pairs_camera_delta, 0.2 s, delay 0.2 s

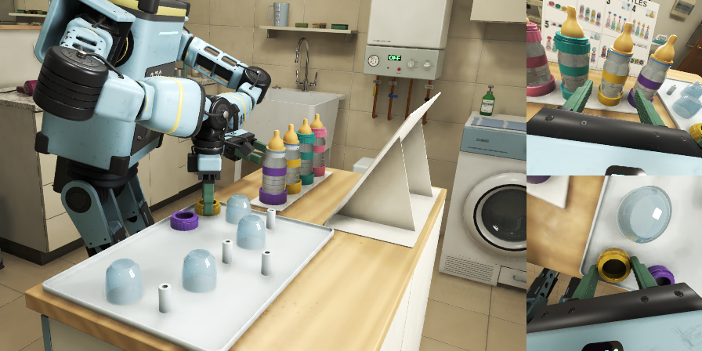R -125 63 1062, -6 95 30, 16 31 -94, 57. L 5 -53 1234, 83 36 -42, -52 25 -82, 74. Base. Camera 416, 5 -95 -31

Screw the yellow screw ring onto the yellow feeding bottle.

R: position x=+13 y=-75 z=-16 rotation rx=+0.5 ry=-8.5 rz=-3.1 grip=-10 | L: position x=+39 y=+15 z=-19 | base forward=+0 left=+0 turn_left=+0.0
